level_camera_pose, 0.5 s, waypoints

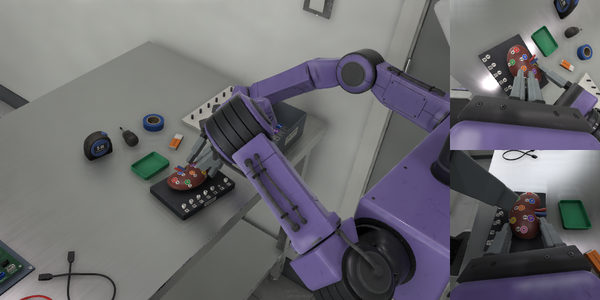R 9 931 1037, -51 57 -65, -83 -12 54, 59. L 13 881 994, -54 83 16, -1 -19 98, 9. Camera 981, 5 64 76, 100 -8 0
R502733509449557435417488554059 L503720498446583516499481598009

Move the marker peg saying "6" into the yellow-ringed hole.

R502733509450557436417488554049 L507722500437577510491480598000
